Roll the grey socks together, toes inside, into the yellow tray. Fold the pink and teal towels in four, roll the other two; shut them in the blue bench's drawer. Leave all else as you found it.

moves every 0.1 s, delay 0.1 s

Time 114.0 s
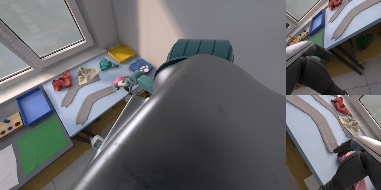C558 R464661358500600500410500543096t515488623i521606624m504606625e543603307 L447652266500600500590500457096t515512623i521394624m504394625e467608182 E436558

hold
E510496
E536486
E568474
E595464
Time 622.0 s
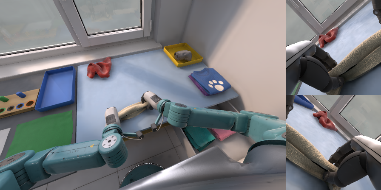C554 R502615319476593527452464580013t516531624i522559626m504559626e598587281 L466616300490593534540535415013t516469624i521441626m504441626e410588246 E480554

R500503501498500499500t499464501i499539500m500540500 L499503501498500500500t500536501i500464500m500461500
R499505502495500497500t500463499i499533498 L498504503495500498500t500536499i500467497m500471498
R498508503494500495500t499460494 L498507503493500497500t501538496m500483497
R498510503494500495500t499461491m501506498 L498509502493501498500t501539491m500492498
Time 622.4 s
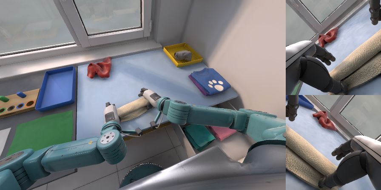C554 R501614321478594525451467581070t516514628i521599626m504598627e597587283 L466614302492595531541532415068t515486627i521402626m504403626e410588247 E480554

R499511503495500496500t499464489 L498510502495501499500t501538489
R500511502496500497500t499471489 L498510502496500499500t501531488
R499510502497500498500t499480491m500501500 L498509503496500499500t500520491
R498507503498500499500t500491495 L498507503t502509495e498497501
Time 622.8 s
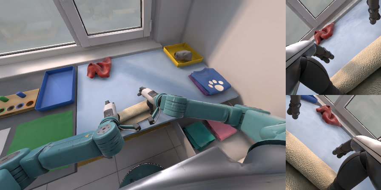C554 R501615321483597517450476583096t516478618i521601626m504602625e594587287 L465615302495597523542523412096t516523618i521398625m504398625e409587247 E480554

R498505504499500499500t499500500 L498504503499500500500t502500500
R499503504499500499500t500507504 L498503503499500500500t501494504
R499502504499500499500t500512506 L498502504499500499500t500489506
R498502504499500500500t499516507 L498502505499500499500t498485507
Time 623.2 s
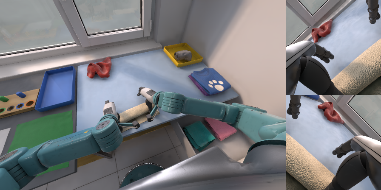C554 R500616322485598513449481584096t516472616i521601626m504603625e592587288 L464616303496598520542519411096t518528616i521398625m504398625e408586248 E480554

R497502504499500500500t499517507 L498503505499500500500t497483507
R497502504499500499500t499517507 L498503504499500500500t497483506
R498503505t501516506 L497503504499500500500t497483505
R498503505500500500500t500514504 L497503505t498484504
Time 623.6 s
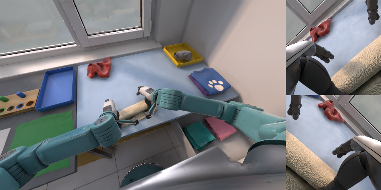C554 R499615324487599511449484585096t515486622i521601626m504603625e590587290 L464616305498599517542516411096t515516622i521398625m504398625e408586249 E480554

R498504504500500500500t499512503 L497503505500500500500t499487503
R498504504499500499500t499510502 L498504505t499490502
R498504504 L497504504500500500500t500492502
R497504505500500500500t499506501 L498503504499500500500t501494501
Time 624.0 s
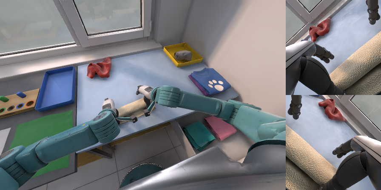C554 R498615325488599509449486585092t515495625i521601626m504603625e589587291 L463616306499599515542514411093t514506624i521398625m504398625e408585249 E480554

R498503504t499504500 L497503505
R498503504500500500500t499503500 L498503505
R498503504t499502500 L498503504500500500500t501497500
R498503505500500500500t500502500 L498503504t501498500
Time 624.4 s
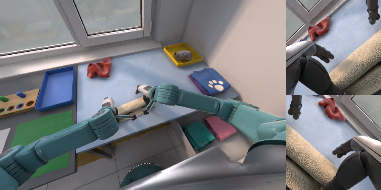C554 R498616326488599508449487585091t515495624i521601626m504603625e587587292 L463616308499599513543512410091t514504625i521398625m504398625e408585249 E480554

R498503505t500502500 L498503505500500500500t502498500
R498502504500500500500 L498502504
L499502503t501499500
Rt501503501 Lt501500500
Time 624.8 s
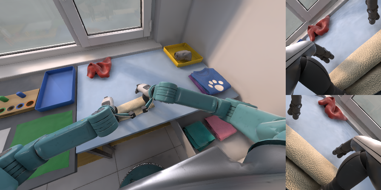C554 R497616327489599507449489585092t515494624i521601626m504603625e586587293 L462616309500599512543511410092t515504624i521398625m504398625e407584249 E480554

R499502501
Rt501503500
hold
hold
Rt501501500
hold
Rt501500500
Lt502499500
Rt502500500
hold
hold
Lt501499500
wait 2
Rt502500500
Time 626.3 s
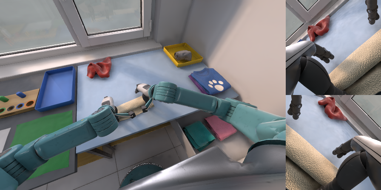C554 R497616328489599507449488585091t517495624i521601626m504603625e586587293 L462616309500599513543512410092t516505623i521398625m504398625e407584249 E480554

Lt501499500
hold
Rt502500500
hold
R500501500500500500500t500508503i500500499m500497500 L500501501500500500500t499492502i500504500m500504500
R500500501499500499500t499513502i500495500m500491500 L499500501498500500500t499487501i500510500m500509500
R500498501497500498500t499514500i500492499m500488500 L499499501497500499500t499485501i500512500m500513500
R500498502497500498500t499507499m500488500 L500497501497500498500i500511500m500512500
R500496502497500499500t499505499i501497498m500488500 L500496501497500498500t500490500i500512500m500512500
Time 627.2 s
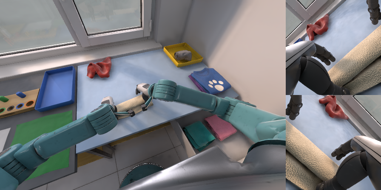C554 R497615328491600504449492585069t516508625i521592627m504592625e585586294 L462616309501600509543508410068t515492625i521409625m504408625e407584250 E480554

R500495502497500498500t499508500i501494499m500488500 L500495500497500498500t500490500i500512500m500512500
R500496502497500498500t500511500i500489500m500488500 L500496500497500498500t500490500i500512500m500512500
R500496502496500498500t500510500i500488500m500488500 L500496501496501498500t500491500i500512500m500512500
R501496501496500498500t500509500i500488500m500488500 L500496501496500499500t500491500i500512500m500512500
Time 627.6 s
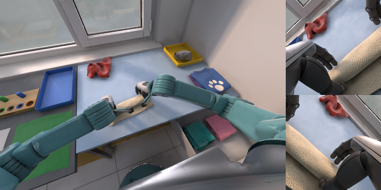C554 R497614328493600501448496586053t515515625i521585625m504579625e584585296 L462614309504600505543503410045t515482625i521422626m504422625e408583250 E480554

R500496501497500498500t500509500i500488500m500489500e497494508 L500496500496500499500t500500499i500501500m500501500
R500496502497500498500t500509500i500488500m500495500e497494508 L499497500496500498500t500494499i500505499m500502500
R501496502496500498500t500502499i500498499 L499497501497500498500t501489497i500508498m500504499
R500496501496500498500t500507498i500495499m500495499 L499496501497500498500t501486497i499511498m500506499
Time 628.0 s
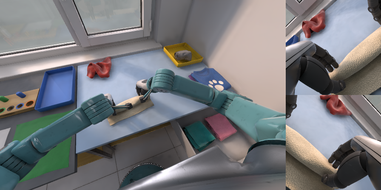C554 R498612329497600495448503586026t515526625i521569626m504566626e582583299 L462612309506600499542496410029t515475624i521432625m504430625e408582252 E480554

R500497501497500498500t501512497i500493498m500492498 L500496500496500499500
R500497502497500498500t501512497i500492498 L500497501496500499500t500493499i500505499m500503499
R500497501496500498500i500495499 L500498501496500498500t500495499i500504499m500503499e499495504
R499497501496500498500t500504499i500497500m500497500 L500498501496500498500t500495499i500505499m500503500
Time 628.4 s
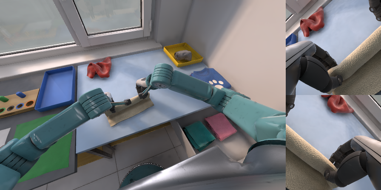C554 R498610329499599489449509585010t516536622i521562623m504560624e580582301 L462611309508599493542491410013t516465622i521439624m504435624e408581253 E480554

R499498501497500497500t500502500i500499500m500498500 L499497501497500498500m500503500
R499498501497500497500t500501500i500499500 L500497501497500498500t500497499i500503499
R499498501496500498500t500499501i500500501 L500498502496500498500t500499500i500502500m500501500
R499498502496500498500t500498501i500501501m500499500 L499499503496500499500t500500501i500501500
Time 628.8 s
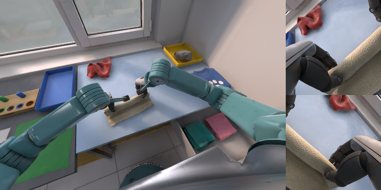C554 R498609329503599484449515585009t516536622i521562624m504559624e578581303 L462610309511599488542485411012t516465623i521440624m504438624e408580254 E480554

R498500504497500498500 L498500504497500499500t500501501i500500501m500500501
R496501505497500498500t499499500 L498501505497500498500t500501500
Rt499499500i500501500m500499500
Rt499498500 L499500501m500501500
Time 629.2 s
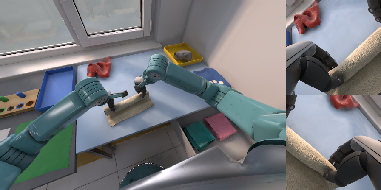C554 R497609331506598479450521584012t516533623i521562625m504558625e575580305 L461610311513598483542479411015t516468624i521439625m504437625e409579255 E480554

Lt500500501
hold
Rt500499501
Ri500501501
R500501500 L500501500i500501500
R500503500 L500503500m500501500
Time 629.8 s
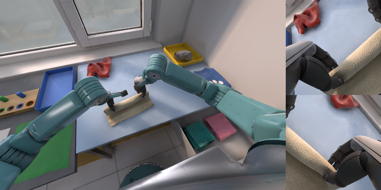C554 R497609331506598479450521584015t515531624i521563625m504558625e574580305 L461609311513598483542479411015t515469625i521439625m504438625e408579255 E480554

R500506500t500501500i500499500 L500506500
R500508500 L500509501
R500510500 L500510501i500501500
R501511500502500501500 L500511499501500501500
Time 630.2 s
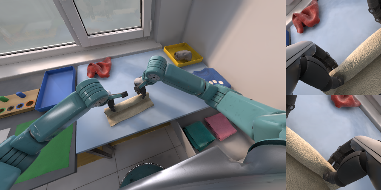C554 R496611331506598479450521584015t515531625i521564626m504558625e574581304 L461612311514598483541479411015t515469625i521440626m504438625e409580255 E480554

R501511499503500502500 L501511498503500502500t500498500
R501509498503500502500 L501509498504500502500
R501506498502500502500 L501507499503500501500
Li500501500m500500501
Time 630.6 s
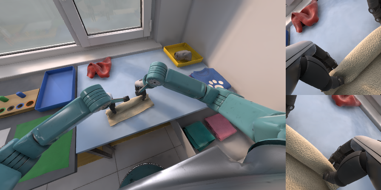C554 R497615331504598483449517584014t515531625i521563626m504558625e576582302 L461616311511598487542483411014t516469625i521440626m504440625e408582253 E480554

R500503499500500500500m500499501 Li500501500m500500501
hold
Lt500497499i500501500
Rt500501500
Rt500505498i500497499m500498499 Lt500493498i500504499m500501500
R501503499t501510497i500494498m500497499 L501504498t500489497i500506498m500502500
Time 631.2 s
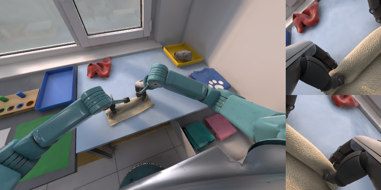C554 R497616330503599484449515585013t515531625i521563625m504557625e577583301 L461616311511599489542485411013t515469625i521441625m504441625e408582253 E480554

Rt501514496i499492497m500496498 Lt501484495i500509497m500503499
Ri499493498 Lm500503499
hold
R501502499
Rm500496499 L501503498
hold
